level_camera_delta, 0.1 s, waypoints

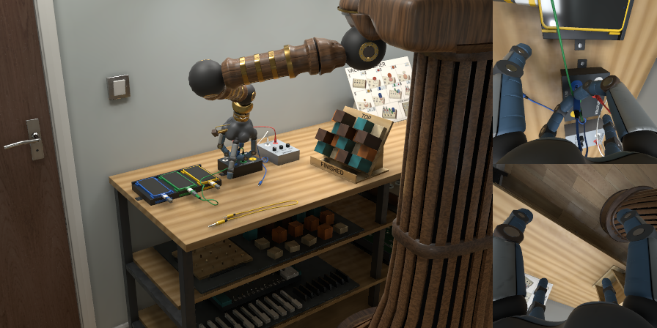R 884 654 2239, 0 100 0, -93 0 -38, 195, tips 0 -110 179, 109 0 179, 0 109 179, -109 0 179. L -47 870 2085, -12 97 19, -98 -15 16, 4, tips 0 11 161, 112 0 178, 0 -13 163, -112 0 179. Base. Camera 938, 0 39 92, 100 1 0

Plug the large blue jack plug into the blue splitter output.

R500500500t500500500i500500500m500500500r500500500 L500501500500500500496t500484487i503500499m500527477r497500499 B500500500
